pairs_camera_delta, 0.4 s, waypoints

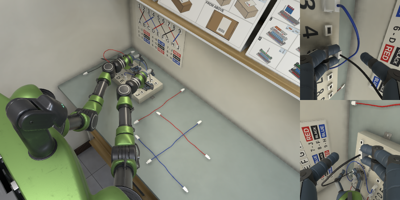R 5 -112 1473, 46 -9 88, -36 89 28, 39, tips 0 -29 146, 12 27 147, -12 27 147. L -61 -222 1667, 61 0 79, 44 -83 -35, 37, tips 0 28 146, 12 -26 146, -12 -26 147. Base. Camera 1218, 0 -65 -76

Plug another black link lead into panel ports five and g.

R: position x=+0 y=+0 z=+1 rotation rx=+0.2 ry=+0.0 rz=-0.3 thumb thumb_x=+0 thumb_y=+0 thumb_z=+0 index index_x=+0 index_y=-1 index_z=+0 middle middle_x=+0 middle_y=-1 middle_z=+0 | L: position x=+0 y=+5 z=+6 grip=-1 thumb thumb_x=+0 thumb_y=+0 thumb_z=+0 index index_x=+0 index_y=+0 index_z=+0 middle middle_x=+0 middle_y=+1 middle_z=+0 | base forward=+0 left=+0 turn_left=+0.0
